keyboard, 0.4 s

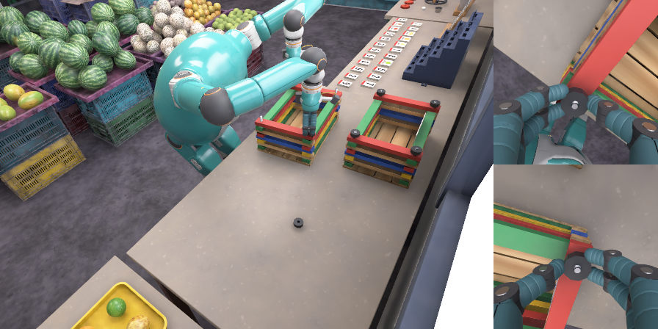R 142 632 801, -1 100 -1, -20 -1 -98, 20, tips 0 -19 145, 12 17 146, -12 18 147. L 125 633 1123, 0 100 1, 2 1 -100, 18, tips 0 19 145, 12 -15 145, -12 -17 146. Base. Camera 1585, -7 69 72, 99 10 0

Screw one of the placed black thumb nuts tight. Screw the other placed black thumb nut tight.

R> d1 s1 e39 x15 thumb 0 -1 0 L> a2 e47 x15
